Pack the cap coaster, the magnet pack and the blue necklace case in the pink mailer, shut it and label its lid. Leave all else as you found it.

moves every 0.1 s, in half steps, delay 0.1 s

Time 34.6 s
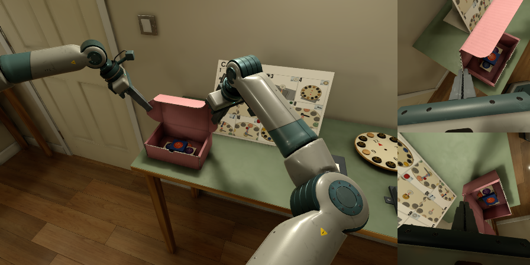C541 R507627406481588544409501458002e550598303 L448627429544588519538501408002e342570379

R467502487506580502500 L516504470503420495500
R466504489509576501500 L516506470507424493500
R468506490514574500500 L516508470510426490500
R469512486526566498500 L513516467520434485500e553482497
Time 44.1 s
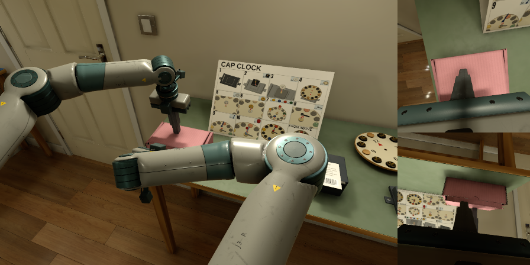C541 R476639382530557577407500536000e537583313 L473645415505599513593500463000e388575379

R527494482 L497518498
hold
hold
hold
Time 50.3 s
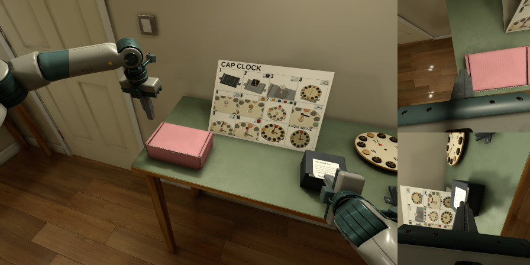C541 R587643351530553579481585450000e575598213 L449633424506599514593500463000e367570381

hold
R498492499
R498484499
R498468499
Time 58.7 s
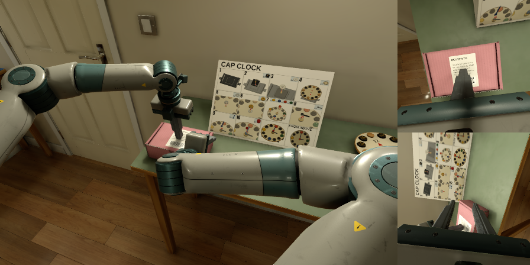C541 R502628375532552579480585451049e554568287 L475644407506599515593500463000e388573378

L482504459
L486516471
L493524485
L496526492
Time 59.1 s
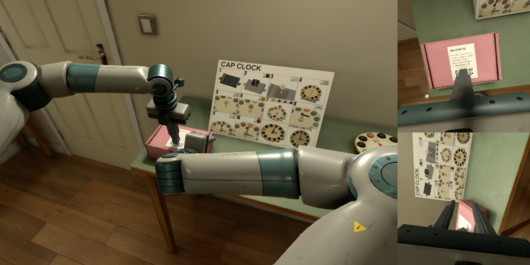C541 R502628374532552579480585452049e554568287 L473645401506599515593500463000e385571378

L498520496
L497508498
L497500498
L494486498500500500510
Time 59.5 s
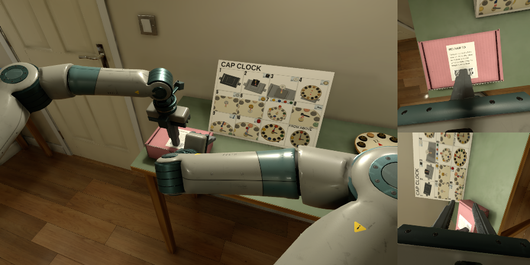C541 R502628374532552579480585452049e554568287 L473647400506599515593500463000e384572379

L484460499
L466430501500500500529
L437408503
L413400503500500500529
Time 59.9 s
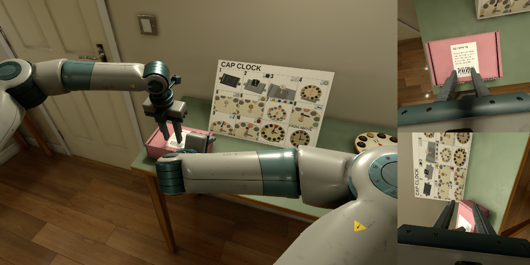C541 R502628375532552579480585451049e554568287 L469640401506599515593500463039e382569378

L399402506
L402410506e413458489
L425432504e437468489
L452456503
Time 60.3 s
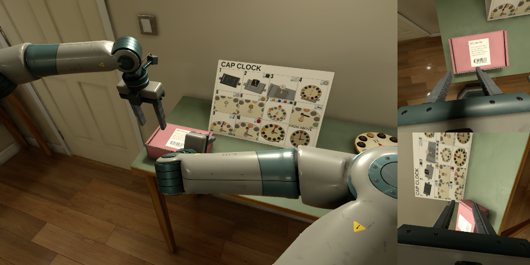C541 R502628375532552579480585451049e554568287 L453624402507599516593500463068e367561377

L476480500
L490492500499500502503
L497498498
hold
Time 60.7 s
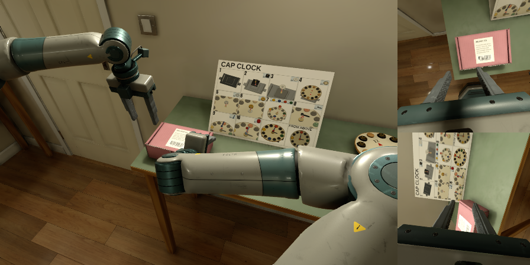C541 R502628375532552579480585451049e554568287 L449620403506599515593500463071e361558376

hold
hold
hold
hold
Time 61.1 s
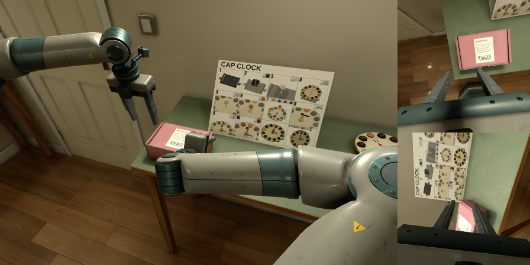C541 R502628375532552579480585451049e554568287 L449620402506599515593500463071e361558376

hold
R499498497
hold
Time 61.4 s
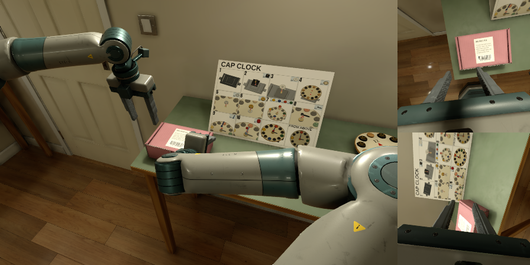C541 R502628375532552579480585451049e554568287 L449620402506599515593500463071e361558376

hold
hold
hold
hold
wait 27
done
